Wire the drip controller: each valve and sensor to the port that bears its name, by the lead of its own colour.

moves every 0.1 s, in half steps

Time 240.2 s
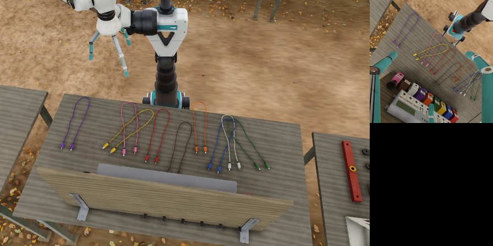C558 R441719462500600500600500504175t500404700i583548700m417548700e393689524

R502498503
R497500500499498498500t500506500i495497500m505497500
R491502495493494495500t500512500i490494500m510494500
R484506490490490490500t500512500i490494500m510494500
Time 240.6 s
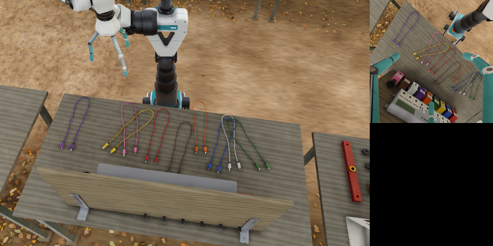C558 R440720461502600498600498506161t500413700i575543700m425543700e392690525

R478508485486486488500t500511500i491495500m509495500
R479506486489488489500t500511500i490495500m510495500
R488504492t500511500i490495500m510495500
Rt500511500i491495500m509495500
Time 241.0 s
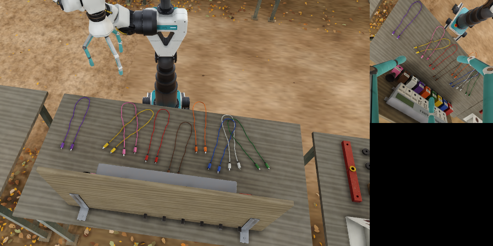C558 R437721458508599493599493513134t500427700i563537700m437537700e386693526

Rt500511500i491494500m509494500
Rt500511500i491494500m509494500
Rt500511500i490494500m510494500
Rt500511500i490494500m510494500
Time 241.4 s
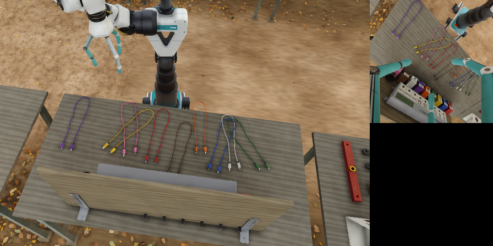C558 R437721458508599493599493513107t500441700i552530700m448530700e386693526

Rt500511500i490494500m510494500
R504496505t500511500i490494500m510494500
R505494506t500512500i490494500m510494500
Rt500512500i490494500m510494500
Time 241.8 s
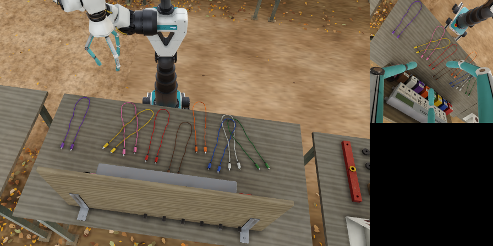C558 R437721458508599493599493513078t500456700i540523700m460523700e386693526

Rt500512500i489494500m511494500
Rt500512500i489494500m511494500
Rt500513500i489494500m511494500
Rt500513500i489494500m511494500
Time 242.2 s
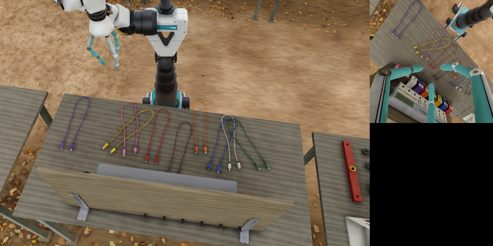C558 R437721458508599493599493513047t500472700i526515700m474515700e386693527

Rt500512500i489494500m511494500
R502496503t500506500i495497500m505497500
R502490503t500503500i495497500m505497500e501484514
R502478506498500501500t500506498i493496498m507496498e508462529
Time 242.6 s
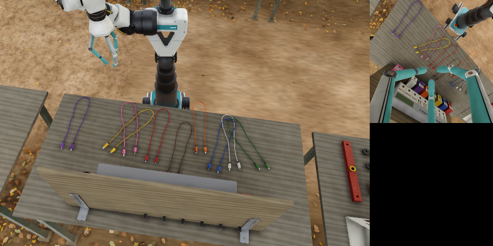C558 R437720458508599493599493513028t500481700i518510700m482510700e387692527

R503462508t500501500i499499500m501499500e515438539
R505450509i499500500m501500500e518426539
R504440505i502501501m498501501e522420534
R501430502e521424524
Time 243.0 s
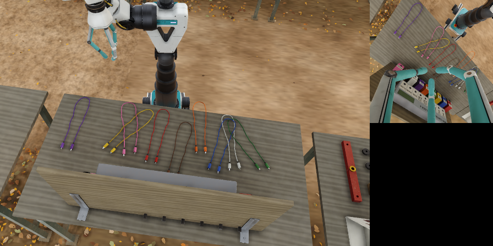C558 R437711459508599492599493513024t500482700i516509700m484509700e390680534

R501434502e513436513
R501440502e504446505
R501446502e497452500
R503446500e496452498
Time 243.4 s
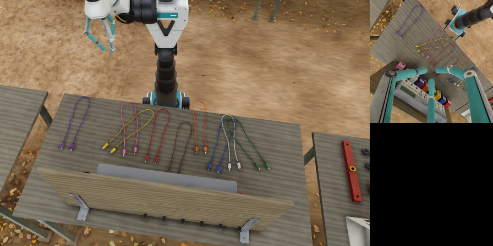C558 R437701459508599492599493513025t500482700i516509700m484509700e393669535

R503444500e495452497
R504444502e495450497
R502444503e495450497
R502444503e496450498
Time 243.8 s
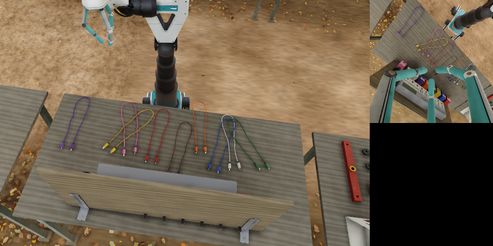C558 R437692459508599492599493513025t500482700i516509700m484509700e393660535

R501444502e496452498
R504446502e496452498
R504446502e496452498
R504446502e496452498
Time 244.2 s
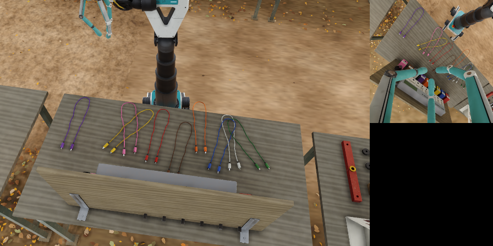C558 R437683458508599492599493513025t500482700i516509700m484509700e393651535

R504448502e495452497
R502448503e495452497
R502450503e493454498
R502456503e489456499
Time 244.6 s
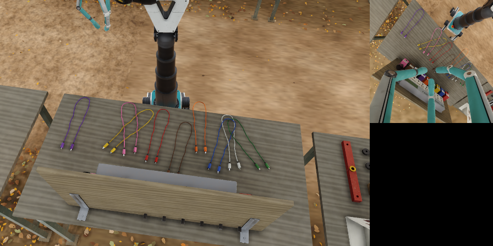C558 R437675458508599492599493513025t500482700i516509700m484509700e393642535

R502468503e489466499
Re492480499
R502492503
hold
hold
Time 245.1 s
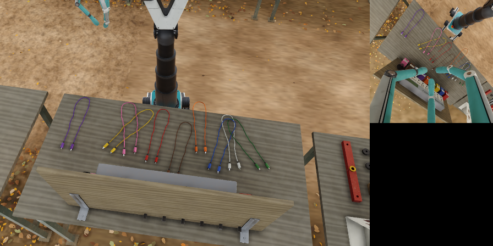C558 R437672458508599492599493513025t500482700i516509700m484509700e392638535

B501503501
B504512505
B509524511
B513537517
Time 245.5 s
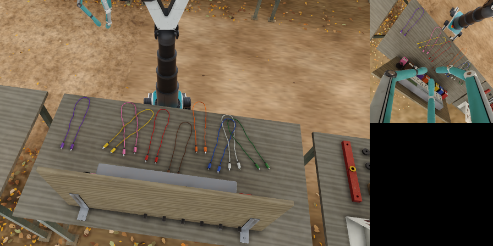C558 R441672456509599492599493514025t500482700i516509700m484509700e398637531

B517548522
B519555526
B521559528
R507494505500500500500 B521559528
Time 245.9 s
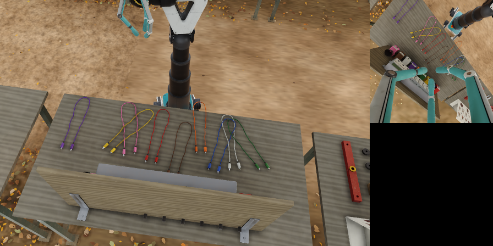C558 R477672446508599493597494522025t500482700i516509700m484509700e427637518

B520557527
B518551525
B516544522
B513535517
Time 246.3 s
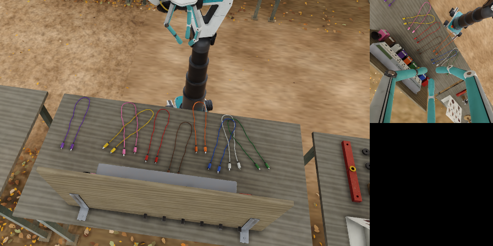C558 R512672439508599494596494529025t500482700i516509700m484509700e452638507

B509524511
B504511505
hold
R482500504
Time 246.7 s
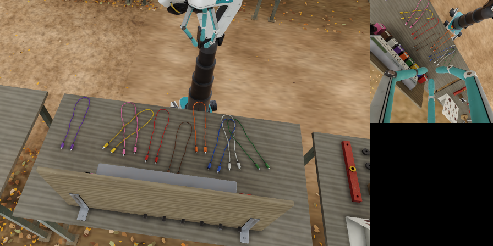C558 R521672438509599494595494531025t500482700i516509700m484509700e459638505

hold
hold
hold
hold
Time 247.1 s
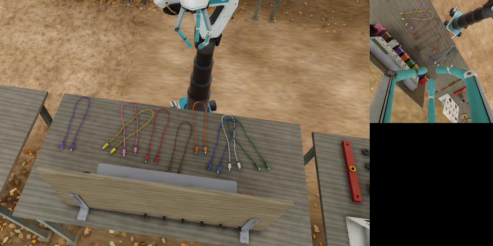C558 R517672437510599494595493531025t500482700i516509700m484509700e459638504

hold
hold
hold
hold
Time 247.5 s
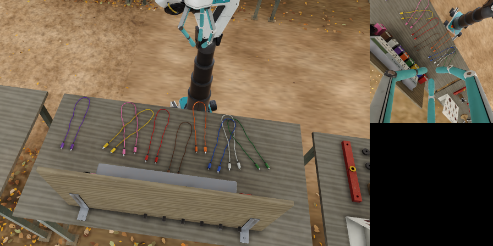C558 R519672438509599494595493531025t500482700i516509700m484509700e461638505

R500498503
hold
R498498501498498497500
R492500496493494495500e479504509
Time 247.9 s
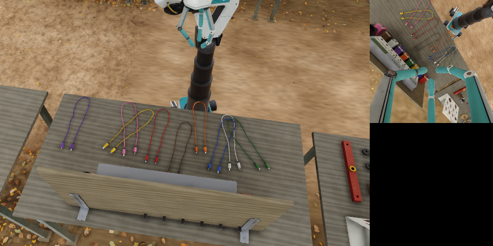C558 R519672437510599494595493531025t500482700i516509700m484509700e460638505

R483504491490490490500e466506519
R473506485487486487500e455508528
R467508480484482482500e443514535
R460512475478478479500e434518542
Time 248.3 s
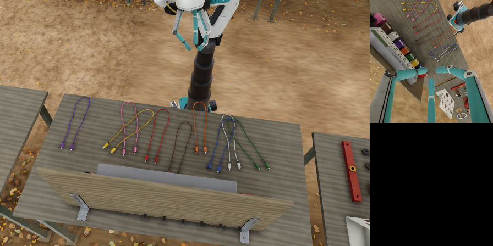C558 R515673434517598488592489538025t500482700i516509700m484509700e454639509

R455516472473474475500e422526549
R450520468468472472500e414536555
R447524468464470467500e406546559
R447530465457470465500e402558563
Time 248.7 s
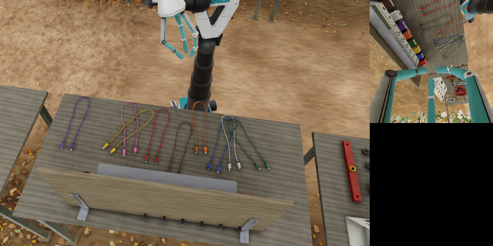C558 R508676428535591476582483555025t500482700i516509700m484509700e441643518

R450534463453470463500e399570562
R455538462447472463500e399584559
R462542461442474462500e403598554
R472546461439480462500e405612547
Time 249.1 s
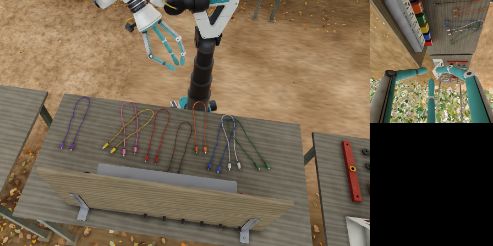C558 R501681420558571460567485573025t500482700i516509700m484509700e424655528

R485550461437484463500e411624540
R497554464437492466500e421632526
R510560464440498469500e433638515
R520564464445506472500e446640499
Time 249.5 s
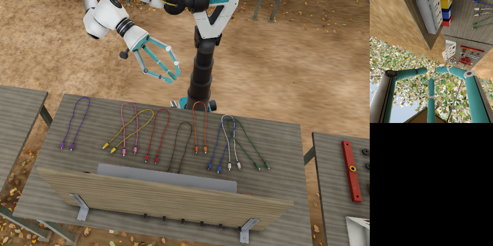C558 R499689412573539444560500580025t500482700i516509700m484509700e411676534

R530570464453512479500e459636487
R540576466460516485500e470630478
R548584470468518492500e482622468
R557592475475520497500e493610465
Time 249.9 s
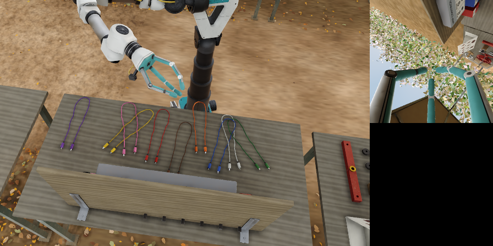C558 R504700405572516432567513573025t500482700i516509700m484509700e405697531

R563598483482520504500e501600456
R571606493492518512500e506586449
R573606499496516518500e513576449
R572604507502512522500e514564450
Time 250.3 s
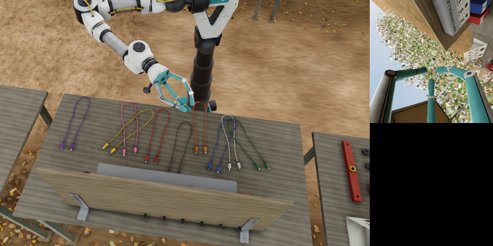C558 R514718402564513424573521565025t500482700i516509700m484509700e406713523

R568602515504510525500e516552452
R562596520505508526500e518536455
R554592526507506528500e517524461
R546584530507504528500e515518468
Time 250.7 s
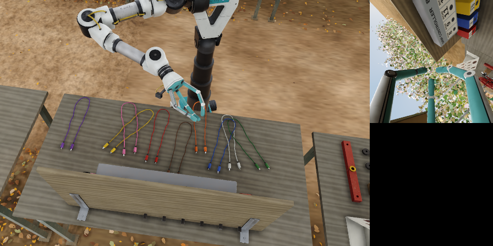C558 R524736404557524422573530562025t500482700i516509700m484509700e410721514

R539574530508500527500e511516476
R532562528506498523500e513508477
R524548524506498521500
R519534521504498515500
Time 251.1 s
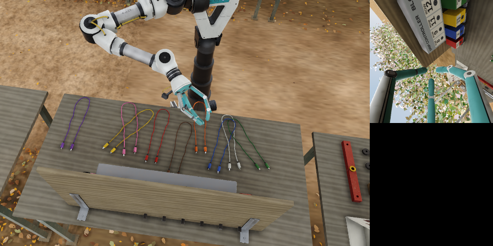C558 R530748409554534423568537564025t500482700i516509700m484509700e412724509

R512520516503500510500
hold
hold
hold
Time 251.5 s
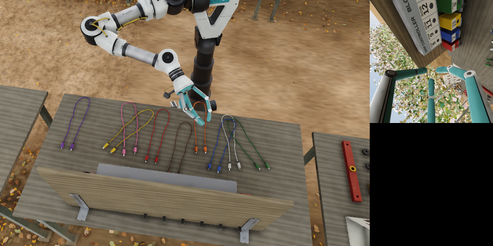C558 R531751410552538423566539564025t500482700i516509700m484509700e413724507

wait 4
R504496505
hold
hold
R504498502
hold
hold
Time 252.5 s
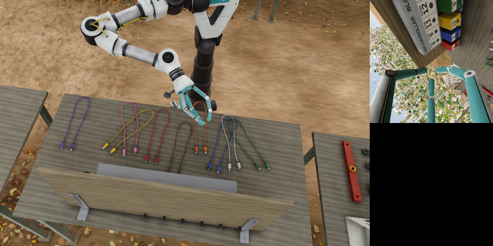C558 R531751410552538423566539564025t500482700i516509700m484509700e413725507

R515524506501500504500
R530552512502502512500
R548584516505504522500
R559602517505506529500
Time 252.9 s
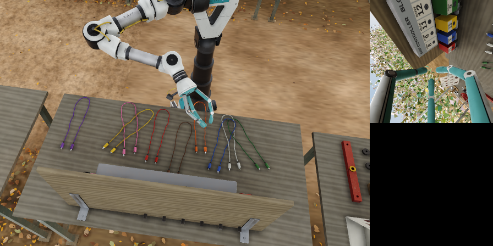C558 R534759411549541423564542564025t500482700i516509700m484509700e417729502

R568612518509508537500
R569618519508510542500
R569616519509510547500e606564408
R567614521510510548500e617558413
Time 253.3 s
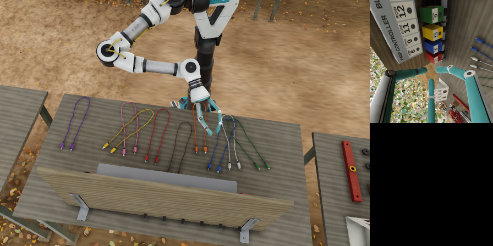C558 R545780414535555424557552563025t500482700i516509700m484509700e432741487

R566610519510510548500e626552418
R566610519510510548500
R566610519510510548500
R566612519510510548500
